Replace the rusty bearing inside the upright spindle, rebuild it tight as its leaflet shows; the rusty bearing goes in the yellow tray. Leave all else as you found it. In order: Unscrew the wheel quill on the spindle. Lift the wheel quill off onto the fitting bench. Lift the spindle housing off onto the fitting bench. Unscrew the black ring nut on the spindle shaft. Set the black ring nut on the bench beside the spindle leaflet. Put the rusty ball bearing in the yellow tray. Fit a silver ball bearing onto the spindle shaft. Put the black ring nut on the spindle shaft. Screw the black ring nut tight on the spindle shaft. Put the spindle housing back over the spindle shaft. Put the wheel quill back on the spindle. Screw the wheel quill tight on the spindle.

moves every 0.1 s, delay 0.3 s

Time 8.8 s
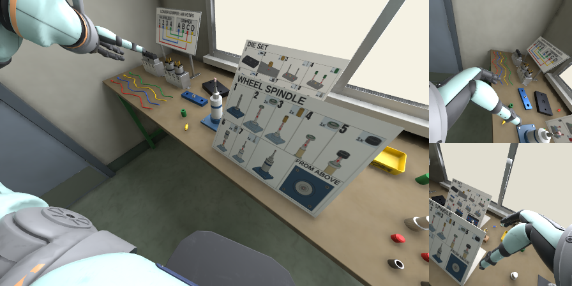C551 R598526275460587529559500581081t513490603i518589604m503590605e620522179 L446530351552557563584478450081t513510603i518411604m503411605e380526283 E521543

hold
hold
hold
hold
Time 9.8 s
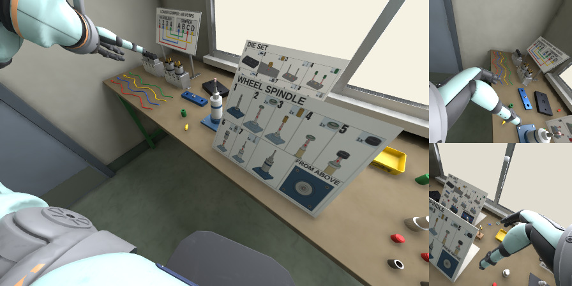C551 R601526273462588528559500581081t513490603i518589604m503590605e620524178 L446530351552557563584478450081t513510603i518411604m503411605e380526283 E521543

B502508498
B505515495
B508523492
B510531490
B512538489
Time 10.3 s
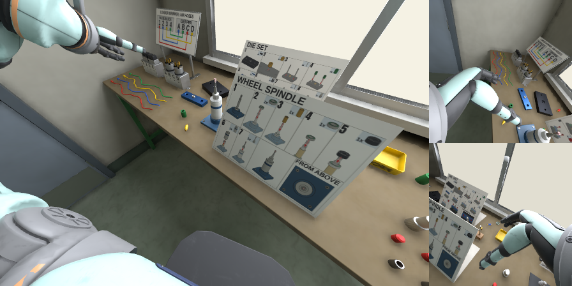C551 R601526273461588528559500581081t513490603i518589604m503590605e618524180 L446530351552557563584479450081t513510603i518411604m503411605e378526285 E521543

B514544487
B516549484
B518554482
B519558482
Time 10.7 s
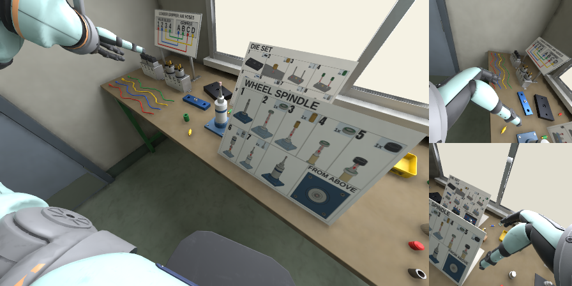C551 R601526273462588528559500581081t513490603i518589604m503590605e618523180 L446530352552557563584478450081t513510603i518411604m503411605e378527286 E521543

B520562481
R497498500 B522564480
B522566479
B522566479
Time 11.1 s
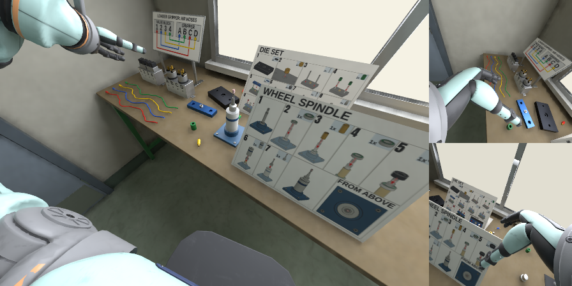C551 R601526273462588528559500581081t513490603i518589604m503590605e617524180 L446530351552557563584478450081t513510603i518411604m503411605e378526287 E521543

B522566479
B522565479
B521562480
B519559481
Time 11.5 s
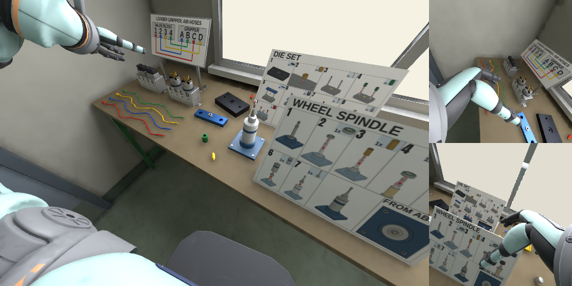C551 R601526273462588528559500581081t513490603i518589604m503590605e617524180 L446531351552557563584478450081t513510603i518411604m503411605e378526287 E521543

B518555483
B517550484
B515545486
B512539488
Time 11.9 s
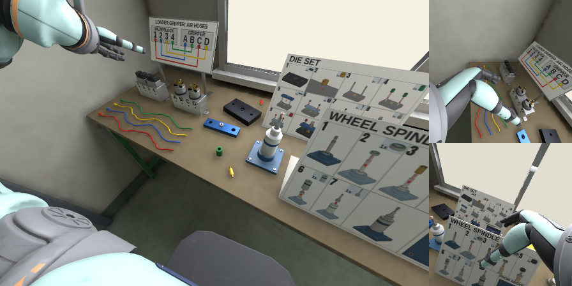C551 R601526273462588528559500581081t513490603i518589604m503590605e618524179 L446531351552557563584478450081t513510603i518411604m503411605e379526286 E521543

B510532490
B508525492
B506517494
B503509497
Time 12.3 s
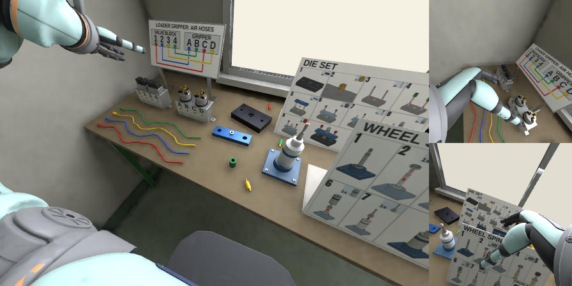C551 R601526273462588528559500581081t513490603i518589604m503590605e620524178 L446531351553557563584478450081t513510603i518411604m503411605e380526284 E521543

hold
hold
hold
hold
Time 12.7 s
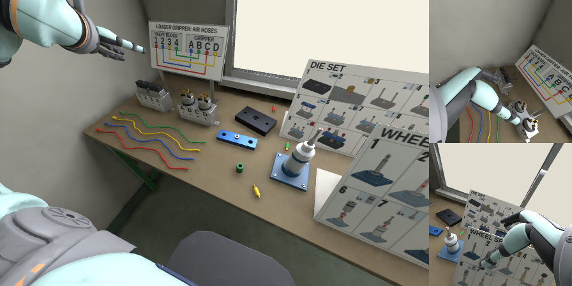C551 R601526273462588528559500581081t513490603i518589604m503590605e621524177 L447531351553557563584478450081t513510603i518411604m503411605e381526282 E521543

hold
hold
hold
hold
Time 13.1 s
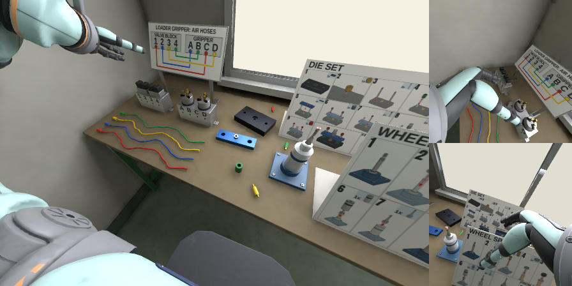C551 R601526273462588528559500581081t513490603i518589604m503590605e620524179 L446530351552557563584478450081t513510603i518411604m503411605e380526284 E521543

E499500
E484500
E455501
E422501
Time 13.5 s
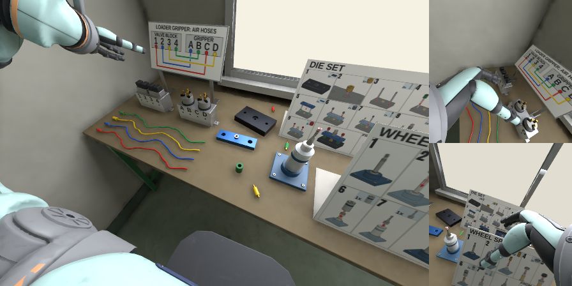C551 R601526273462588528559500581081t513490603i518589604m503590605e620524178 L446530351552557563584478450081t513510603i518411604m503411605e380526283 E521543

E397502
E390502
E403501
E434501
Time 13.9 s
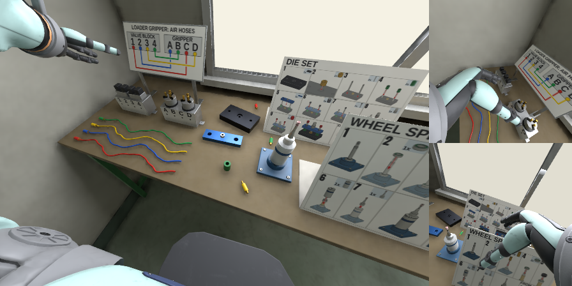C552 R589526293457588519541500591081t513490603i518589604m503590605e628523205 L422530337538557573592478469081t513510603i518411604m503411605e371526257 E509543

hold
hold
hold
hold
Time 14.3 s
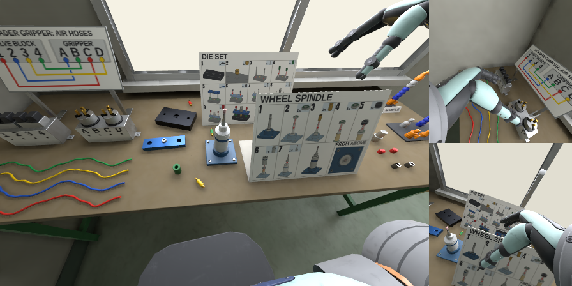C552 R558526322453588502504500600081t513490603i518589604m503590605e627523255 L386530300508557582597478506081t513510603i518411604m503411605e370526207 E486544

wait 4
Li501500500
Lm501500500
Li502500500m502500500
hold
hold
hold
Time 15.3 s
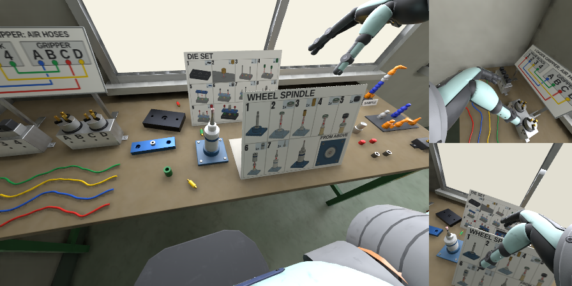C552 R556526324453588500501500600081t513490603i518589604m503590605e627523259 L384530297506557582597478509081t513510603i520411604m505411605e371526203 E485544

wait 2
L501499499
L503500500501501497500
L506502503502502493500
L509505505503504489500
L514507507505506484500
L520507510506507479500
L526506512507508474500
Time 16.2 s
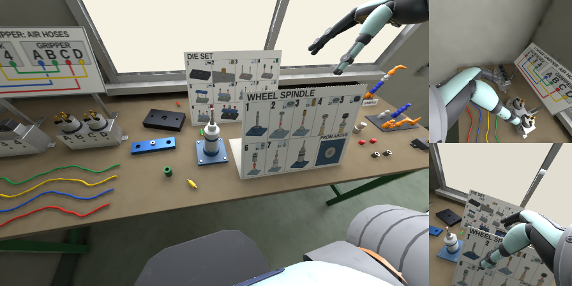C552 R556526324453588500501500600081t513490603i518589604m503590605e627523259 L387531298511555583596471506081t513510603i520411604m505411605e370527204 E485544

L533503512507508468500e495516507
L539499512507509462500e496516509
L544493512507510456500e495519509
L548485511506510449500e495523515
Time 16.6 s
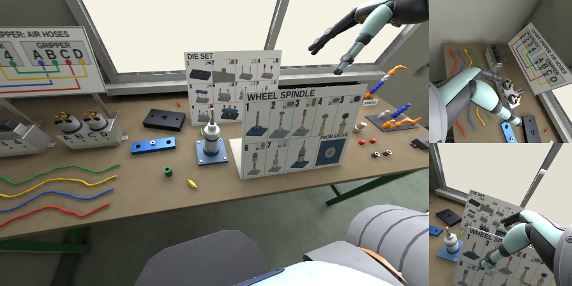C552 R556526324453588500501500600081t513490603i518589604m503590605e627523259 L397534303537539584580440493081t513510603i520411604m505411605e368533206 E485544

L549476508504510443500e495526519
L547467506500511438500e497525522
L541459504495511434500e498525524
L533453504489512430500e500524528
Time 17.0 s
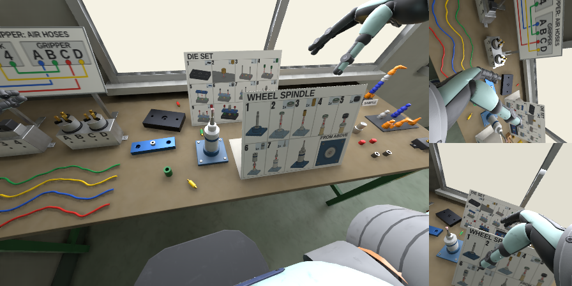C552 R556526324453588500501500600081t513490603i518589604m503590605e627523259 L418529309561496580521404479081t513510603i520411604m505411605e366542212 E485544

L524451506483514428500e502523532
L515454510477516427500e505521536
L507461517471517428500e507519538
L504471525466518430500e510516541
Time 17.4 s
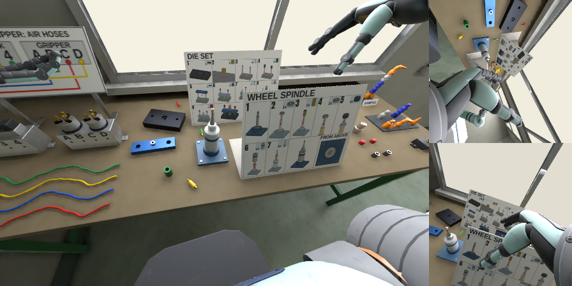C552 R556526324453588500501500600081t513490603i518589604m503590605e627523258 L434509311542450576427432496081t513510603i520411604m505411605e367550224 E485544

L505483532462519433500e513512542
L510497537457520437500
L519512539453519442500
L529524537451517449500
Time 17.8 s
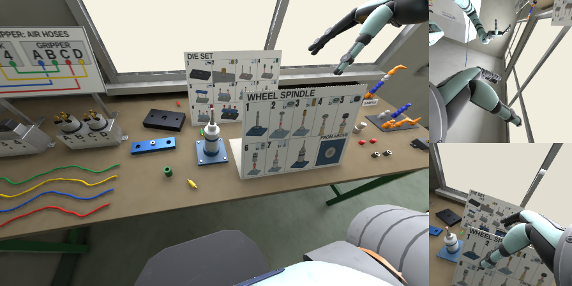C552 R556526324453588500501500600081t513490603i518589604m503590605e627523258 L436495321512464592411537526081t513510603i520411604m505411605e371555240 E485544

L538534531451514456500
L545542523450511464500e522494535
L550547513451509471500e521488531
L550548503453506478500
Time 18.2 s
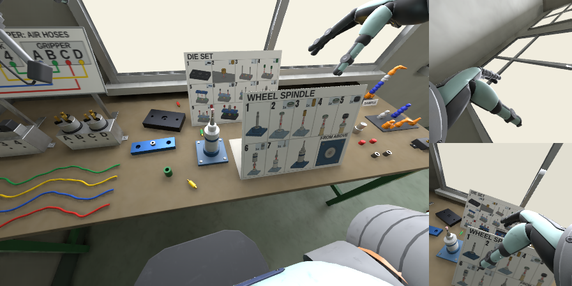C552 R556526324453588500501500600081t513490603i518589604m503590605e627523258 L447504338531519593475596489081t513510603i520411604m505411605e379556257 E485544

L548547494455503485500
L543544486460501492500
L536539481465500496500
L530534479469499500500
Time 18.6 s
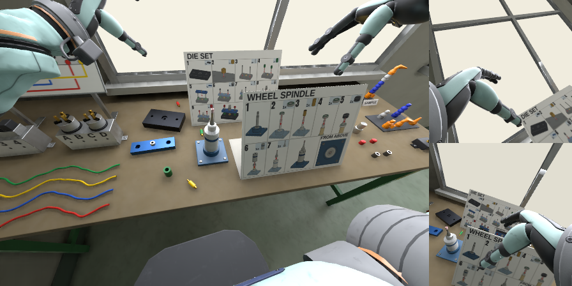C552 R556526324453588500501500600081t513490603i518589604m503590605e627523258 L469526342557559558505567426081t513510603i520411604m505411605e389551270 E485544

L523529479474499502500e517489514
L517523480479499503500e514494511
L512518483484499504500e513494509
L508512487489499504500e511494507
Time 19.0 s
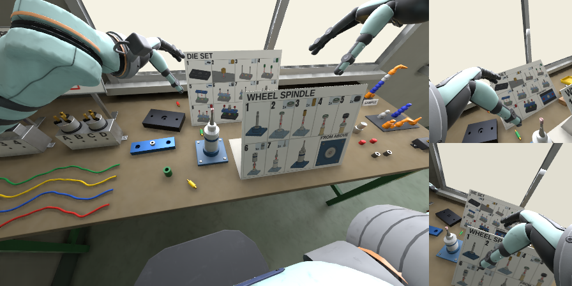C552 R556526324453588500501500600081t513490603i518589604m503590605e627523258 L485544333559577523509523403081t513510603i520411604m505411605e397546277 E485544

L504507491493500503500
L501502495497500501500
hold
hold
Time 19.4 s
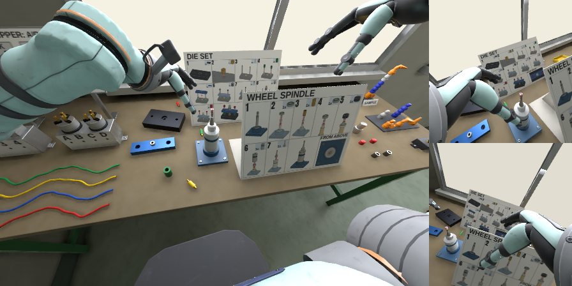C552 R556526324453588500501500600081t513490603i518589604m503590605e626523258 L490553326555583507510502400081t513510603i520411604m505411605e401544280 E485544

hold
hold
L499498498
L499497497
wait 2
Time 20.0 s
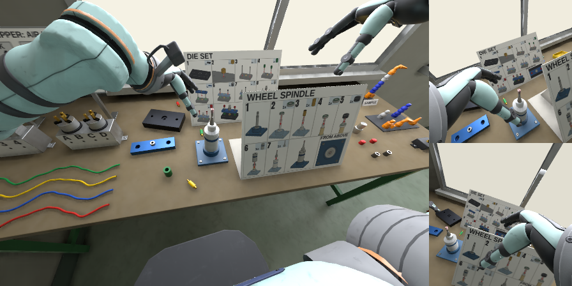C552 R556526324453588500501500600081t513490603i518589604m503590605e627523258 L490553325554584505510500400081t513510603i520411604m505411605e401543280 E485544

hold
L503499502500507501500t500496501i500508501m500505500
L507499506501514503500t500490501i500513501m500511500
L510500508501517503500t500489501i500514501m500512500
L510501508501518503500t500487500i500512500m500512500
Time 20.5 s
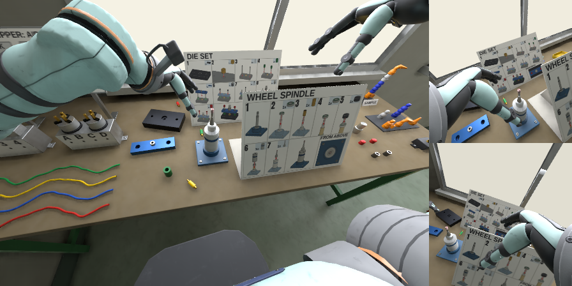C552 R556526324453588500501500600081t513490603i518589604m503590605e627523258 L490553325554584505508500400081t513510603i520411604m505411605e401544280 E485544

L510501507501518503500t500488500i500511500m500512500
L510502507501518502500t500488500i500510500m500512500
L509503507502518502500t500494500i500504500m500507500
L509504507502518503500t500495500i500504500m500505500
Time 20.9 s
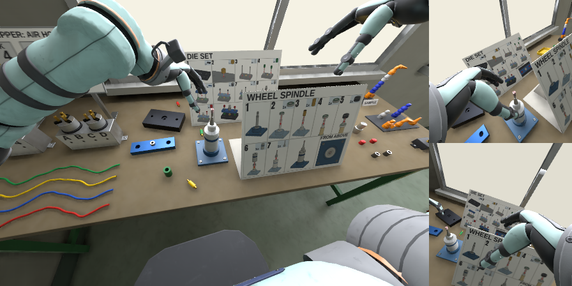C552 R556526324453588500501500600081t513490603i518589604m503590605e627523258 L494554329549587492482501402059t513497605i520428606m505424605e406547283 E485544

L509505507501518503500t500496500i500502500m500503500e520509508
L508506506501517503500t500501500i500501500m500501500e520509508
L506507504501516503500t501489499i500507499m500506499
L504506502501514502500t500499500i500500499m500501500
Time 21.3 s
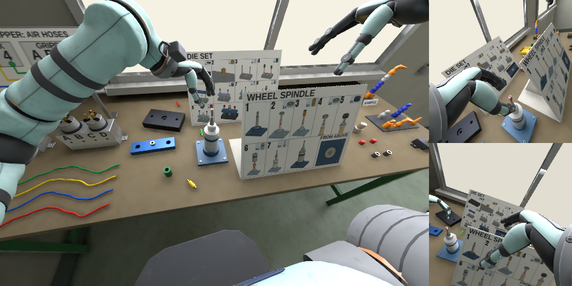C552 R556526324453588500501500600081t513490603i518589604m503590605e627523258 L499556332541589480455501411042t513489605i520435606m505434605e414551286 E485544

L501503500501508501500t500490499i500504499m500505499
Lt499503500i500497500m500498500
hold
hold
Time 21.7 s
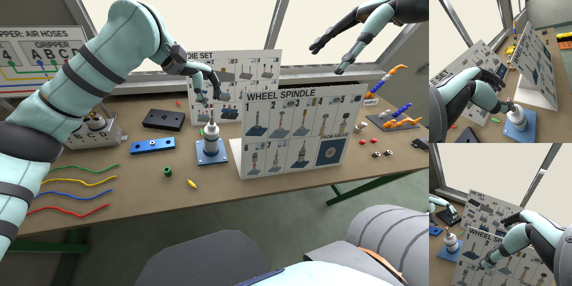C552 R556526323453588500501500600081t513490603i518589604m503590605e626523258 L501559334533590472436499423033t513483604i520439605m505437605e419553288 E485544

Lt500502500
hold
hold
L500506499
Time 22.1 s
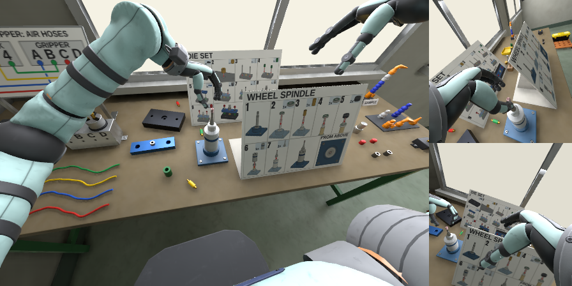C552 R556526323453588500501500600081t513490603i518589604m503590605e626523258 L501559334532591472436500423037t512485604i520436605m505436605e419553288 E485544

L500514498501499500500
L499520498501498500500
L499526498500498500500
L499528498500498500500
L499528498500498500500
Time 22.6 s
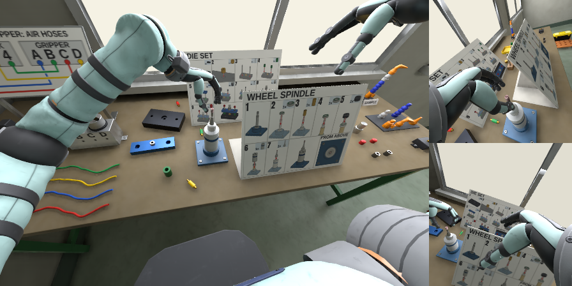C552 R556526323453588500501500600081t513490603i518589604m503590605e626523258 L501565334533591474437500422037t512485604i520436605m505436605e418557287 E485544

L500525498
L500521498500499500500
L499516498
L499510499
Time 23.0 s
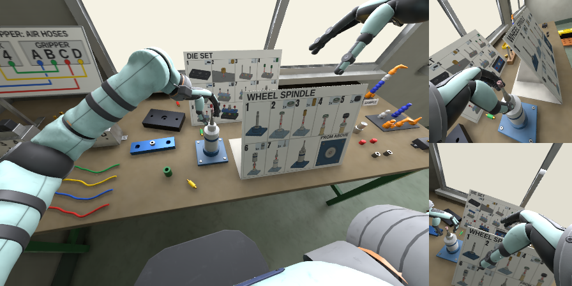C552 R556526323453588500501500600081t513490603i518589604m503590605e626523258 L501578333533591474439500421037t512485604i520436605m505436605e417565285 E485544

L500504499
L500500499
hold
hold
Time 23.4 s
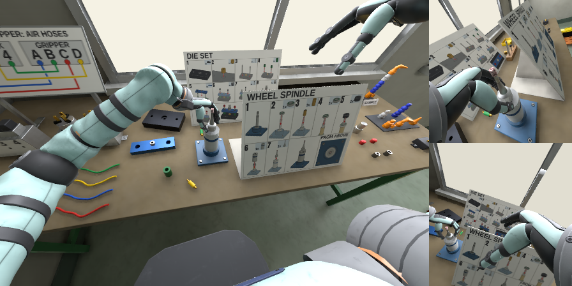C552 R556526323453588500501500600081t513490603i518589604m503590605e626523258 L501583333533591474440500420037t512485604i520436605m505436605e417569284 E485544

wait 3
Lt500501500i500499500m500499500
hold
L499498498t500495500i500504500m500504500
hold
hold
L499499499t500496500i500504500m500504500
Lt500497500i500504500m500504500
Lt500497500m500504500
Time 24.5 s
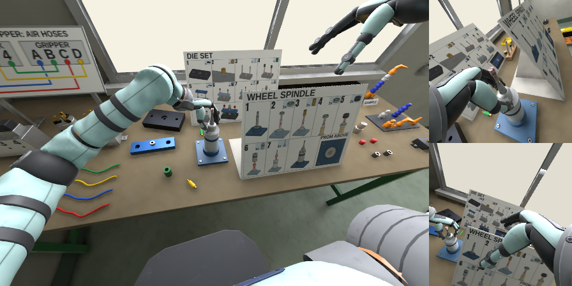C552 R556526323453588500501500600081t513490603i518589604m503590605e626523258 L501583333533591474440500420031t513482604i520439605m505439605e417569284 E485544

Lt500496500i500504500m500504500
Lt500501500i500499500m500504500
Lt501492498i499503499m500503499
Lt503474490i498512496m499511495
Lt504465484i498517494m499515492
Lt504467485m499515493
L499498499500495500500t504466484i498518494m500517493
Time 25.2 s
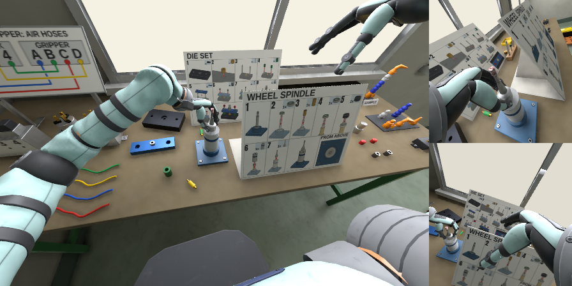C552 R556526323453588500501500600081t513490603i518589604m503590605e626523258 L501583333533591474440500420022t513478604i520443605m505444605e417569284 E485544

L498498498500488499500t505466483m500517492
L498498498501483499500t506462480i497520493m500519491
L498498498500482500500t507462479i497520492m499520490e497501498
L498498498500482500500t509460477i496522491m498522489
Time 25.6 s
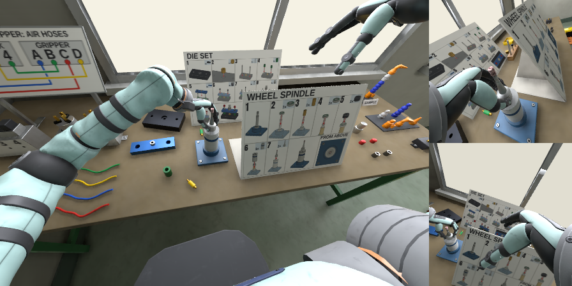C552 R556526323453588500501500600081t513490603i518589604m503590605e626523258 L501583333536591477447500415020t511476604i521444605m505444605e416569283 E485544

L499498498500482500500t510459475i496523490m496523487
L499498498500482500500m495524487
L499498499500481500500
L500498499501481500500t514460476m498524487
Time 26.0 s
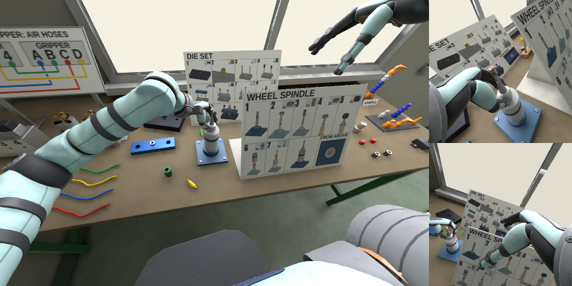C552 R556526324453588500501500600081t513490603i518589604m503590605e626523258 L501584333540591488472500404018t508475603i523445605m507443605e414569283 E485544

L500498498501482500500
L499498499500482499500t517461475i489520490m497524486
L499498499500482499500
L499498499501486500500t520462476i490522489
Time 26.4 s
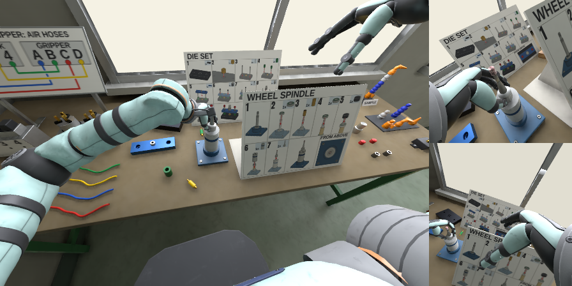C552 R556526324453588500501500600081t513490603i518589604m503590605e626523258 L501584333542591500499500400014t504472602i528448604m505443605e416567284 E485544

L501499499501493500500
Lt513463477i501520491m498517491
Lt511464476i497523489m499510496
L508498499
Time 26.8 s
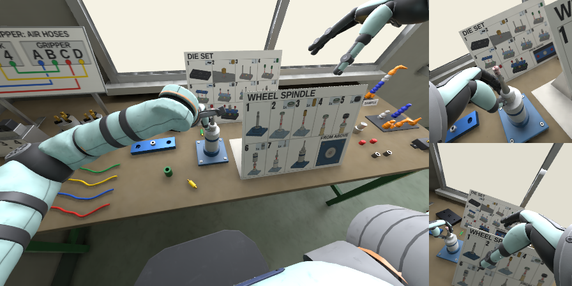C552 R556526324453588500501500600081t513490603i518589604m503590605e628523258 L500583333541591509519501402003t507468601i520447604m505458598e419565285 E485544

Lt512469479i499524489
Li499523490m499513494
Lt511476483m499519490
Li498519491m499522488
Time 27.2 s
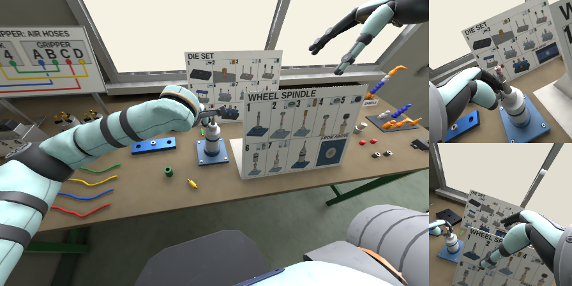C552 R556526323453588500501500600081t513490603i518589604m503590605e627523257 L500583334541591509520501402000t508456597i517452603m505453602e419565285 E485544

L507496492t506486490i498516493m499519489
L507493493t503506504i500502499m500505496
L507491493499502500500t501531510i502485501m500487500
L506490494t501539510i501480500m500481500
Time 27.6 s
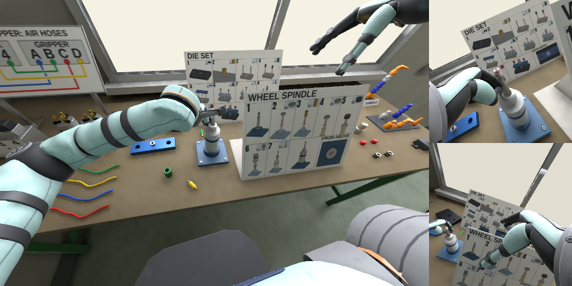C552 R556526323453588500501500600081t513490603i518589604m503590605e628523256 L501583334541591510521501402000t511448594i518452604m505450605e419564285 E485544

L503490495t501541510i501480500
L504492494t504545508i500489500
L505493493t506548505i500497500
L506494493t510547501
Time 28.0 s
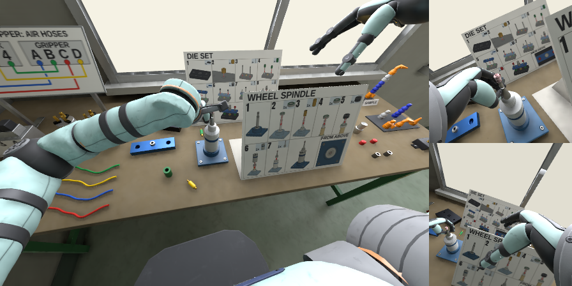C552 R556526323453588500501500600081t513490603i518589604m503590605e627523257 L501580334541591509520501402013t509460597i520434605m505434605e419562285 E485544

L503495498500500500500t503511499
Lt501491501
Lt499484502
hold
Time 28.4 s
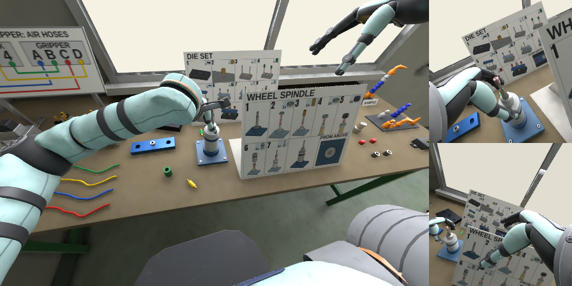C552 R556526323453588500501500600081t513490603i518589604m503590605e626524258 L502577333541591509519501402064t516507602i520431605m505431605e419561287 E485544

Lt498494500
hold
L500498498
hold
